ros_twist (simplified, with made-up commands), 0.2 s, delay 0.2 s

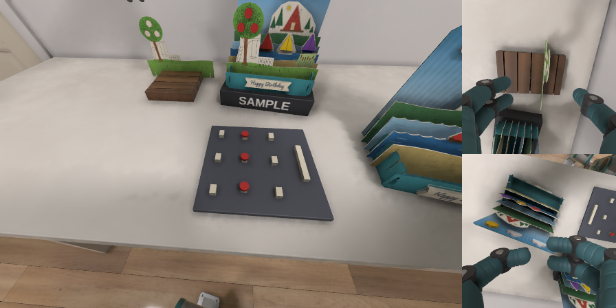R 436 -215 275, 0 0 -100, -48 88 0, 17, tips 0 -18 129, 12 16 131, -12 16 131. L 569 347 196, 4 1 -100, 96 26 4, 73, tips 0 50 146, 12 -41 147, -12 -39 147. Base. Head 18 50. Camera 181 24 218, 61 20 -77, 31 -95 0

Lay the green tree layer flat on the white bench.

right_twist: {linear: {x: 0.000, y: 0.000, z: 0.000}, angular: {x: 0.00, y: 0.00, z: 0.00}}
right_gripper: {position: 0.017}
right_thumb: {thumb_x: 0.000, thumb_y: 0.000, thumb_z: 0.000}
right_index: {index_x: 0.000, index_y: 0.000, index_z: 0.000}
right_middle: {middle_x: 0.000, middle_y: 0.000, middle_z: 0.000}
left_twist: {linear: {x: 0.000, y: 0.000, z: 0.000}, angular: {x: 0.00, y: 0.00, z: 0.00}}
left_gripper: {position: 0.042}
left_thumb: {thumb_x: 0.000, thumb_y: -0.031, thumb_z: 0.000}
left_index: {index_x: 0.000, index_y: 0.034, index_z: 0.000}
left_middle: {middle_x: 0.000, middle_y: 0.030, middle_z: 0.000}
cmd_vel: {linear: {x: 0.000, y: 0.000}, angular: {z: 0.00}}
head: {pan: 0.00, tilt: 0.00}
